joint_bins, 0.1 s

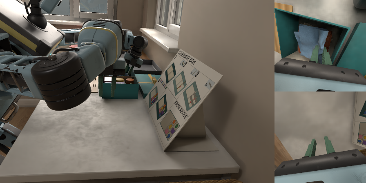R joints 135 49 -79 123 107 -101 -14, 419 -200 150, -1 1 -100, 100 0 -1, 29. L joints 128 47 -94 78 103 -106 122, 541 348 49, -35 0 -93, 93 1 -35, 13. Torso joints 265. Base. Camera 400 -952 444, 15 92 -35, 99 -14 7

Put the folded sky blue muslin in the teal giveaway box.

128 128 128 128 128 128 128 67 128 128 128 128 128 128 128 42 128 128 128 128
